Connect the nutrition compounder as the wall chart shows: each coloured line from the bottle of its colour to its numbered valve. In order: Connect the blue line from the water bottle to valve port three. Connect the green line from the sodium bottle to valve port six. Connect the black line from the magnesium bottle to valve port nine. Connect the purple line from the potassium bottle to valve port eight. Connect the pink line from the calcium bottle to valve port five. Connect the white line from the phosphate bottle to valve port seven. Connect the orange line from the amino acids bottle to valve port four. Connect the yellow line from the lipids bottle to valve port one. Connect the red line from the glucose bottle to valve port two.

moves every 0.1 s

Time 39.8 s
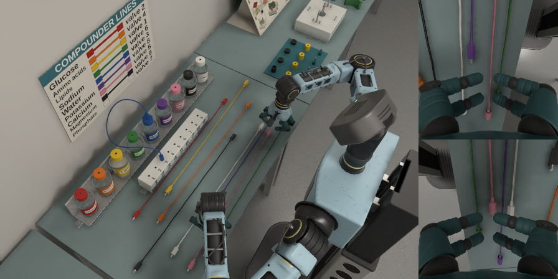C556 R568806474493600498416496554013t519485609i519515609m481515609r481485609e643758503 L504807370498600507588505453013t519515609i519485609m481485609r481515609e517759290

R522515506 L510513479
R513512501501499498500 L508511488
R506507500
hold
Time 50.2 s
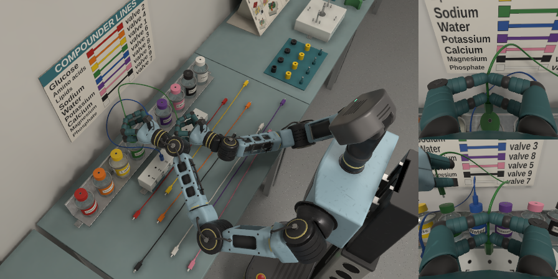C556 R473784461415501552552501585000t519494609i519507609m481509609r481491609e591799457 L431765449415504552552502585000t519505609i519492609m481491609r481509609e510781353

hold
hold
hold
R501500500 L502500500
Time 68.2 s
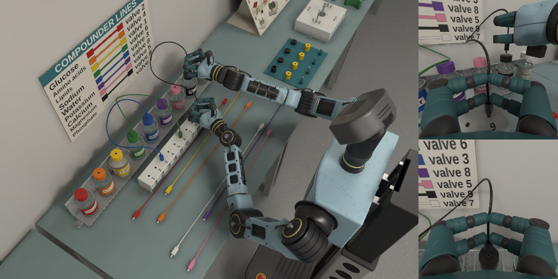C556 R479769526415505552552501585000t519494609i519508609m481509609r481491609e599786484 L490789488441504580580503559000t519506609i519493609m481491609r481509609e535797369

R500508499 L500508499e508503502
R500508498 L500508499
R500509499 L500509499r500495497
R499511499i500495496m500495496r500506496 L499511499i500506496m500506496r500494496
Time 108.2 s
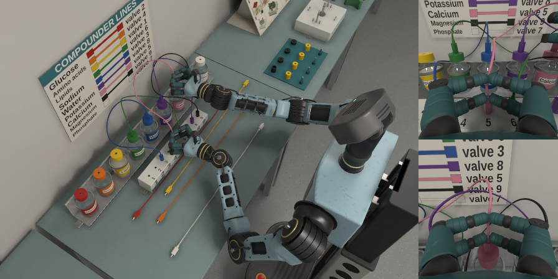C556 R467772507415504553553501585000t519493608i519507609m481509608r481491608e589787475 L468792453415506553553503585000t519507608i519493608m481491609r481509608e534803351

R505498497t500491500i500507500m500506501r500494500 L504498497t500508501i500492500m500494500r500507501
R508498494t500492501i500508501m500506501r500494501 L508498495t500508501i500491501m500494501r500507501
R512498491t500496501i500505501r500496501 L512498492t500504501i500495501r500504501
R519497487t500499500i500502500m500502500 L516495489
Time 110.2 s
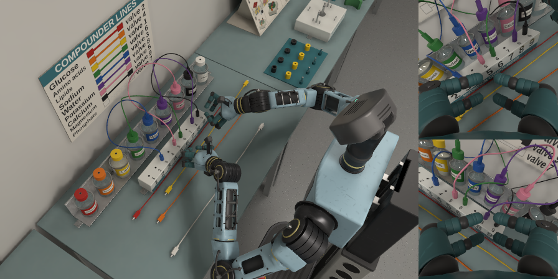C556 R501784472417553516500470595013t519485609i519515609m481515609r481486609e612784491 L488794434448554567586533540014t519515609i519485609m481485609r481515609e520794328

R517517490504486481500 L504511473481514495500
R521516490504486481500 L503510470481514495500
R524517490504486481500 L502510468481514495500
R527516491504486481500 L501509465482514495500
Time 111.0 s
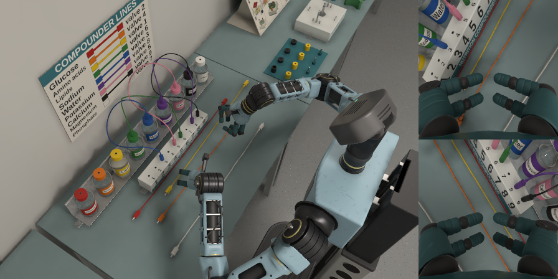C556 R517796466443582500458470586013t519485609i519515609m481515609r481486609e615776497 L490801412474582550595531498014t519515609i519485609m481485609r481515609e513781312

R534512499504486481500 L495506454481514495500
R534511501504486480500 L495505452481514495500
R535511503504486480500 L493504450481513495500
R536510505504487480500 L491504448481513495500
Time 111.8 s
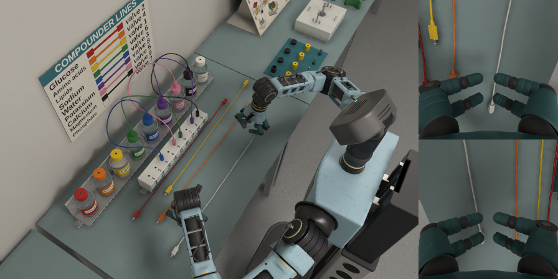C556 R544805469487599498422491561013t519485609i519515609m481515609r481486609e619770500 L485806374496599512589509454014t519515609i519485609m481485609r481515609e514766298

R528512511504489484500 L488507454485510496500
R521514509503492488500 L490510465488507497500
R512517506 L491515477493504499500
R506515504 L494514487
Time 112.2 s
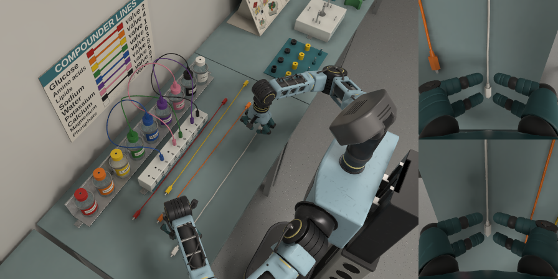C556 R550809472499600500416499554013t519485609i519515609m481515609r481486609e620770501 L481809363500600501585500447014t519515609i519485609m481485609r481515609e515763294

R502509502 L497509494
hold
R501501500
hold
hold
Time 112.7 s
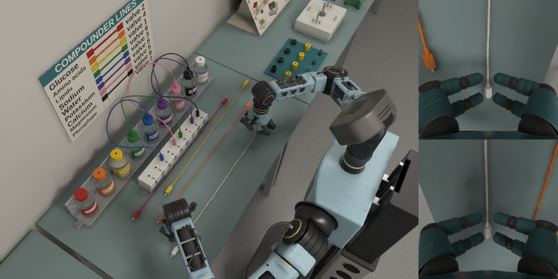C556 R551812473500600500416500554013t519485609i519515609m481515609r481486609e621770500 L480811361500600500584500446014t519515609i519485609m481485609r481515609e516763294

hold
hold
R501500500 L501499501
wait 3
R502509499500499500500 L501510500500499500500
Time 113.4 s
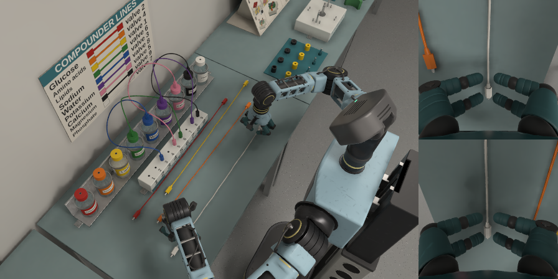C556 R551812473500600500416500554013t519485609i519515609m481515609r481486609e621770500 L480811362500600500585500447014t519515609i519485609m481485609r481515609e515763294

R502518499 L501520500500498500500
R502523499 L501524500
R501521499 L501521500
R501516499 L501516499500499500500
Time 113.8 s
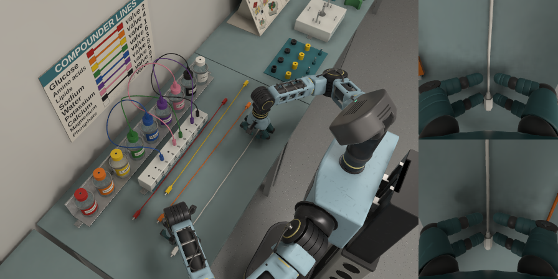C556 R551819472500600500415500553013t519485609i519515609m481515609r481486609e622772500 L480819362500600500585500448014t519515609i519485609m481485609r481515609e516765294

R501511499 L501511499
R501506500 L501506499
L501503500
Rr500499500
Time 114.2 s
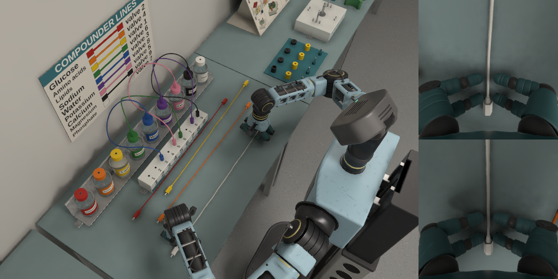C556 R551821472500600500415500553013t519486608i519514608m481515608r481486608e622773499 L480821362500600500586500449013t519515609i519485609m481485609r481515609e516766294

Rr500499501
Ri500500501m500500501 Lm500500501r500500501
Rt500504501i500496501m500496501r500504501 Lt500495501i500505501m500505501r500495501
hold
Rt500504501i500496501m500496501r500504501
Rt500505500i500496500m500495500r500504500 Lt500495500i500505500m500505500r500495500
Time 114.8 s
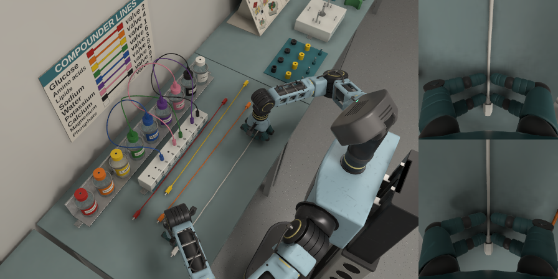C556 R551821472500600500415500553005t519490609i519511609m481511609r481490609e622773499 L480821362500600500586500449004t519510609i519490609m481489609r481510609e516766295

Ri500495500m500498500 Lt500495500i500505500m500500501r500500501
Rt500505500m500501500r500499500 Lt500495500m500499500r500501500
Rt500505500i500496500 Lt500495500i500505500
Ri500495500 Lt500499499i500501499m500502499r500499499
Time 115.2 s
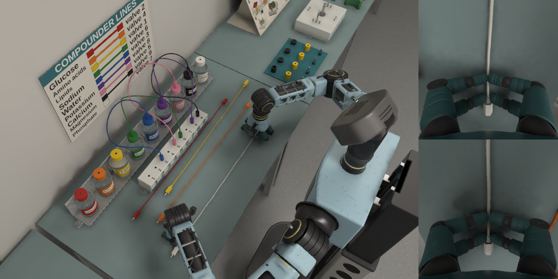C556 R551821472500600500415500553000t519493609i519508609m481510609r481490609e622773499 L480821362500600500586500449000t519506609i519492609m481490609r481510609e516766294

Rt500501499i500498499m500497499r500503499 Lt500498498i500504497m500505498r500495498
Rt500502498i500495497m500494498r500506498 Li500505497
Lm500504498r500495498
R501499500 L501499500
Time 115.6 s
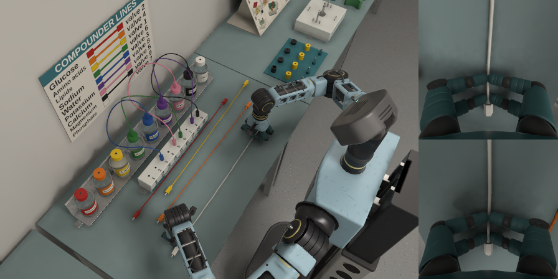C556 R551821472499600500415500553000t519494609i519508609m481509609r481491609e622773499 L480821362500600500586500449000t519506609i519492608m481491608r481509608e516766294

R500496499m500496498r500504498 L501496500
R500492499 L501491501
R500487499i500496498m500497498 L502487501i500504498r500497498
R501483498t500502499i500497499r500503499 L502483501t500498499i500503499m500503499r500498499
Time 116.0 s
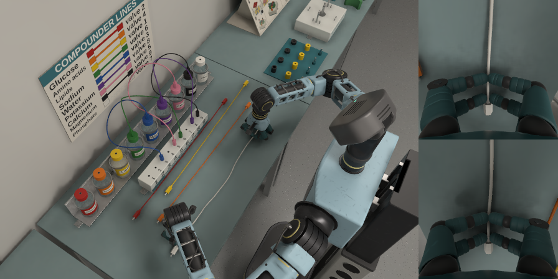C556 R551819472500600500415500553000t519494609i519508609m481509609r481491609e622773500 L480819362500600500586500449000t519507609i519492609m481491609r481509609e516765294

R501482498 L502482501
R501487499i500497498r500503498 L501487501
L501493500i500503498
R500498500
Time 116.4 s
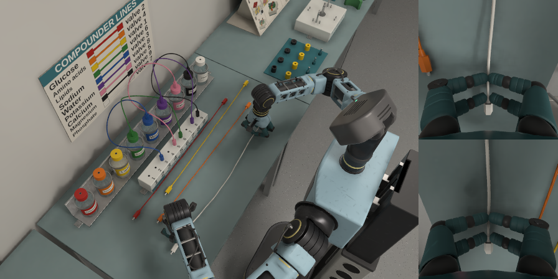C556 R551814472500600500415500553000t519493609i519508609m481510609r481491609e621772500 L481814362500600500586500449000t519507609i519492610m481491609r481509609e516765295

Lr500497498
hold
Lm500503498
R502494500t500503498i500495497m500496497r500504497 L502494500t500497498i500504497m500504497r500496497
R502487500r500505497 L503487501501500500500i500505497m500505497r500495497e498493499
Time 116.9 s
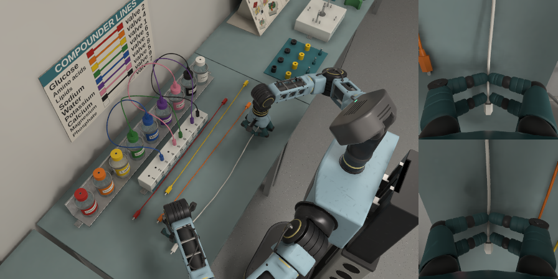C556 R551814472500600500415500553000t519493609i519508609m481510609r481491609e621771500 L481814362500600500586500449000t519507609i519492609m481491609r481509609e516764295

R500479504499503504500m500495497 L501479506504497501500
R496474509498507509500 L499473512509494502500
R493471515497510514500 L497470520513490503500
R491470520496512516500 L496470525516488504500
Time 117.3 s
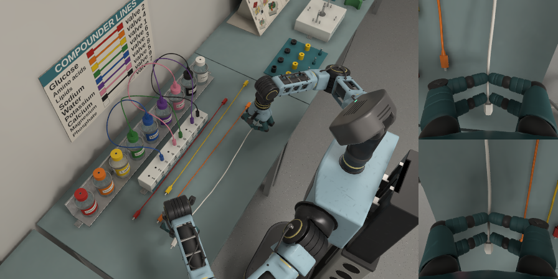C556 R549807474493600499418495557000t519494609i519508609m481509609r481491609e624769501 L480807365498600506588504453000t519507609i519493609m481491609r481509609e515761294

R490471523496513517500 L495472529518487504500t500496497i500505496m500505496r500495496
R489473525496513518500e526484505 L495474532518487505500i500506496m500506496r500494496
R488474526496513518500t500504497i500494496r500505496 L495475533518487505500t500495496i500507494m500507495r500493495
R488475527496513519500i500493495m500494496r500506496 L495476535519487505500i500508494m500508494r500492494
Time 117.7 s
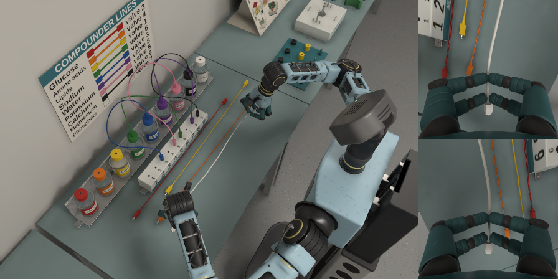C556 R545797482473596497430483570000t519494609i519508609m481509609r481491609e632763503 L478797376491596525594517469000t519506609i519493609m481491609r481509609e514762295

R487475526496514519500t500505496m500493495r500507495 L496476536519487504500t500494495i500509493m500509493r500491493
R487475526496514519500i500492494m500492495r500508494 L496477537519487504500
R486475525496514518500t500506495i500491493m500491494r500509493 L496477537519487505500i500509493
R486475525496513518500i500490493m500491493 L496477538519487505500
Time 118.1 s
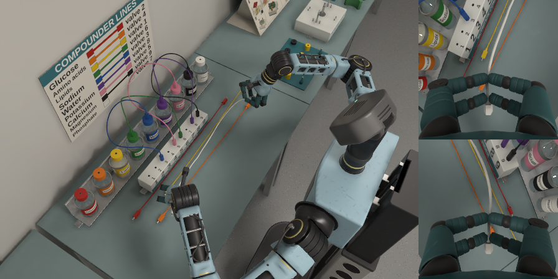C556 R540788491452588498448473581000t519494609i519507609m481509609r481491609e640760503 L476789389481588543596526489000t519506609i519493609m481491609r481508609e513765298

R486475525496513518500 L497476538518487505500
R485474525497513519500 L498476539518486505500
R485474524497514519500i500491493r500509493 L499476540519486505500
R485473523496514519500 L499476540519487505500
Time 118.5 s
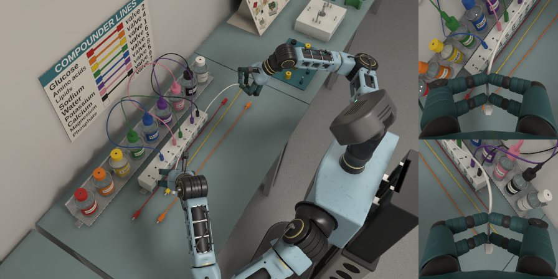C556 R534779500435576503468469589000t519494609i519507609m481508608r481491609e644757503 L474780403468576557594532511000t519506608i519493609m481491609r481508608e510770305

R485473522496514519500 L500476539519487505500
R485473522496513519500 L501476539519487505500
R485473521497513519500 L502477539519487505500
R485474520496513519500 L503476539519486505500
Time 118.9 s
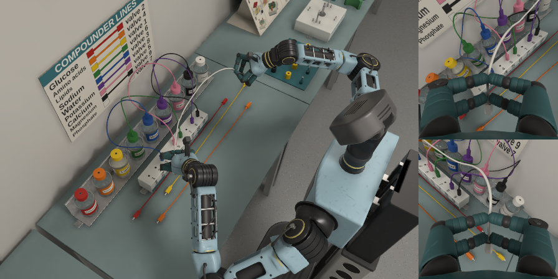C556 R528769509421560512490469594000t519494609i519507609m481508608r481491609e645757503 L474772417454560566589532533000t519506608i519493609m481491609r481508608e508776316

R485474519496514519500 L504478539518486505500
R485474519496514519500 L505478538518486506500
R485475518497514518500 L506479537518487506500
R486476518497514519500 L508481537518487505500
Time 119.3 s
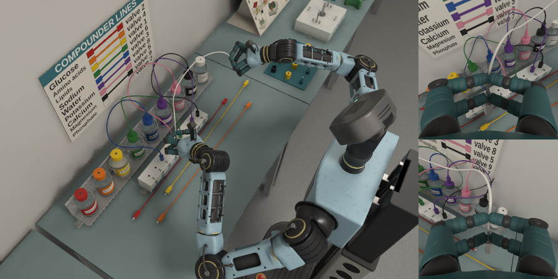C556 R521759517412540524515475596000t519494609i519507609m481508608r481491609e643760502 L474762433439541568579526556000t519506608i519493609m481491609r481508608e508781331

R486477517496514519500 L509483537519486505500e509513544
R486478516496514519500 L510484536519486505500
R485480516496514519500 L512486536519486506500
R483482516497514519500 L513489535518487506500
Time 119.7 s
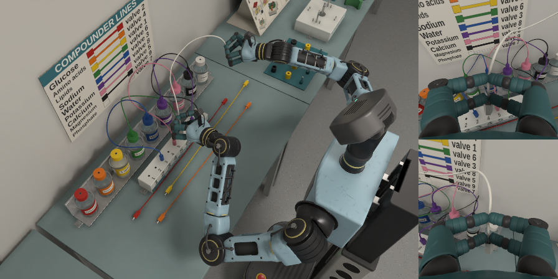C556 R516751524410522537535485593000t519494609i519507609m481508608r481491609e637767502 L477756446426522564567516572000t519506608i519493609m481491609r481508608e512786347

R481485517497514519500 L514495536518487505500
R479490518497514518500 L515501537518487505500e524507543
R475502521497511514500 L514516537514489504500e523506535
R470517524 L512533535e521507525
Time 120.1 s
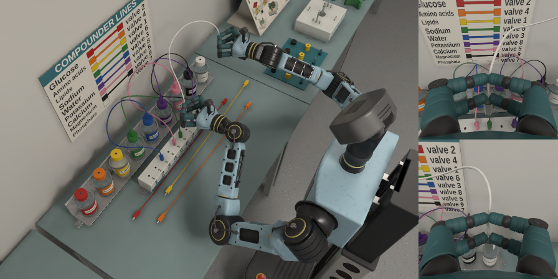C556 R509747531414506550550498586000t519494609i519507609m481508608r481491609e625777497 L481756459416506554555503584000t519506608i519493609m481491609r481508608e520788362

R467528526500503504500 L506546529503498502500e517509514
R466533525m500492494 L500552522e513509506
R469531521 L495550514
R474528516 L492544509e515511501
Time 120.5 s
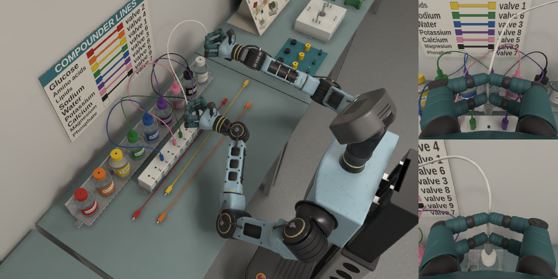C556 R497757541415503552552500585000t519494609i519507609m481508608r481491609e614781494 L481772468415503553553501585000t519506608i519493609m481491609r481508608e525791365

R480524511 L493536506e515511501
R485519507 L494529504e515510502
R491512503 L497519502r500492494e510507502
R495506500m500492495r500509494 Lt500496498i500506496m500506496r500494496
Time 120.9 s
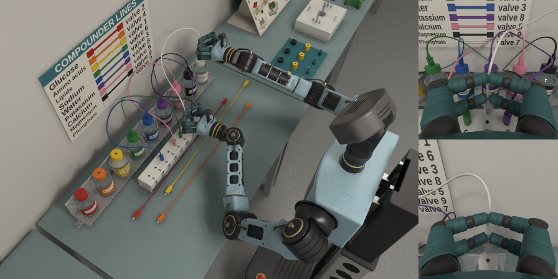C556 R492764545415503552552500585000t519494609i519507609m481508608r481491609e609782491 L479783470415503553553501585000t519506608i519493609m481491609r481508608e530795366

Rt500504498i500494496m500495497r500506496 Lt500497499i500504498m500504498r500496498
Rt500503498i500496497m500497498r500504497
Li500504497
Rt500503498
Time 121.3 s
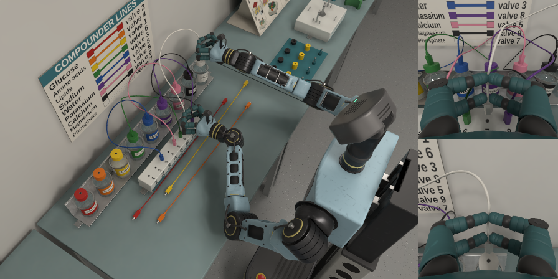C556 R491765545415503553553500585000t519494609i519507609m481509608r481491609e608782491 L479784471415504553553501585000t519506609i519493609m481491609r481509609e530795366

Lm500505497
L500499498
R500498498 L500499497
hold
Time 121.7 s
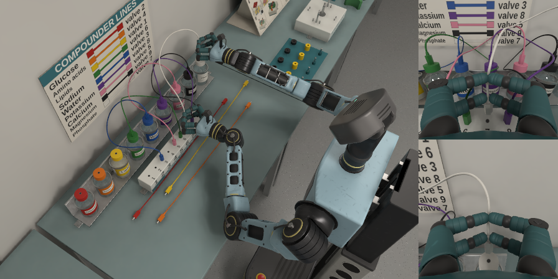C556 R491765545415503553553500585000t519494609i519507609m481509608r481491609e608782491 L479784471415504553553501585000t519506609i519493609m481491609r481509609e530795366

hold
hold
R501499498
hold
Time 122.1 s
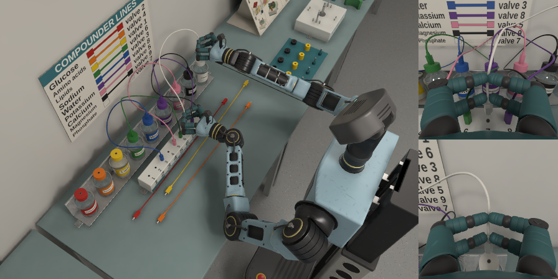C556 R491765545415503553553500585000t519494609i519507609m481509608r481491609e608782491 L479784470415504553553501585000t519506609i519493609m481491609r481509609e530795365

hold
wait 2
R501503498499500500500 L499505499
R502507498498500500500 L499510499
R502510498 L499512498499499500500
